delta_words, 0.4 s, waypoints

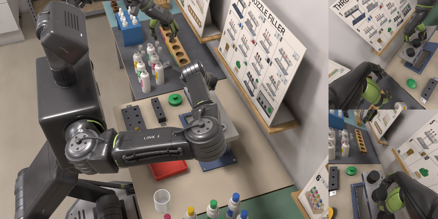R 82 929 916, -4 100 0, 49 2 87, 33, tips 15 22 124, 24 70 125, 6 69 125, -10 43 55, -22 42 51. L -46 835 1147, 0 100 0, -100 0 8, 46, tips 16 -16 124, 24 -77 126, 6 -77 125, -10 -40 66, -21 -39 60. Base. Camera 1151, -4 74 67, 100 5 0

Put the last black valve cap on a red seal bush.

R left 1 cw 41 tipright 1 close 14t502522494i498489497m500490496r500500500l500500500 L right 0 open 1t500500500i500500500m500500500r500500500l500500500 B500501500
